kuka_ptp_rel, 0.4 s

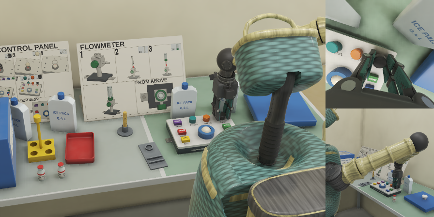R joints 130 38 41 113 112 60 57, 683 -196 63, 1 0 -100, -2 -100 0, 31. Torso joints 504. Camera -678 508 1109, 78 -27 -57, -30 -95 4

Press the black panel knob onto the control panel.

PTP_REL {A1 -0.23, A2 -0.07, A3 -0.14, A4 0.05, A5 -0.24, A6 -0.30, A7 0.15}
GRIP(22.7)
